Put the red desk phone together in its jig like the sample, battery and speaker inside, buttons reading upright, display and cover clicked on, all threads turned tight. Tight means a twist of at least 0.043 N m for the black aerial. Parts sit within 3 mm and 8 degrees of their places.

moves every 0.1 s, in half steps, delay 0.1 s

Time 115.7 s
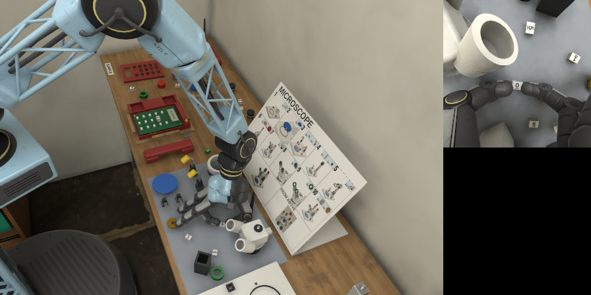C547 R514736389492595471400494506011t500481658i530624657m500516661r470625657e465568392

Ri500494505r500494505
Ri500494505r500494505
Ri500495504r500496503
R500486500t500501499i500495504m500498499r500495503
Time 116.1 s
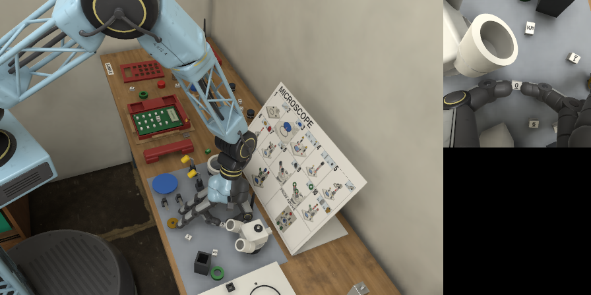C547 R514736389492595471400494506012t500480657i530619662m500515660r470619662e466568392

R500460500t500502499i500495504r500495504
R498430501500498500500i500495503m500497499r500495504
R497406503i500496503r500496503
R486408519500490500500t500501501i500511491m500500501r500510492
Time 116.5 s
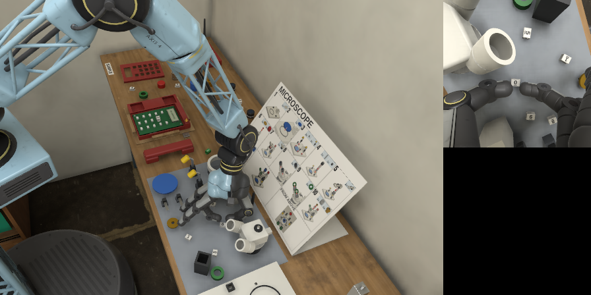C547 R514726389493595471400494506009t500481657i530613666m500513659r470614666e458560391

R485444521500488500500t500504501m500497501
Rt500504501m500496501
R500502500t500505500r500504496
Rt500505500m500496500
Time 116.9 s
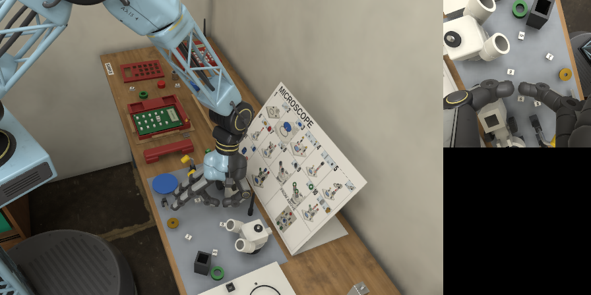C547 R512716392494595470400494500002t500484658i530624657m500510660r470623658e453554391

Rt500504500m500497500
Rt500504500
Rt500499500m500499500
R504490493508504500500t500498500m500501500
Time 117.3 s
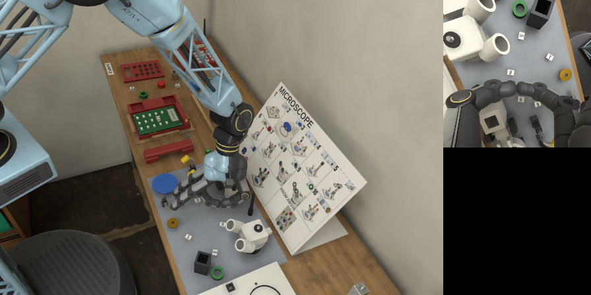C547 R512717392494595470400494500000t500488658i530624657m500508661r470624657e453554391

R511478484519508499500t500494500m500506500
R512500481523510499500t500492500m500510499
R511542484519508499500t500492500m500510500
R508566494513506500500m500507500
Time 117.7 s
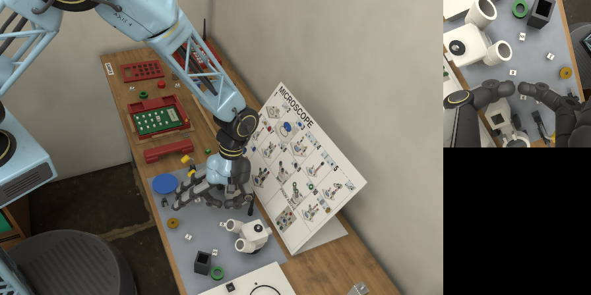C547 R513716389493598482400494505009t500482658i530624657m500515660r470624657e453556380

R503558497m500503500
R498532499
R499512502
hold
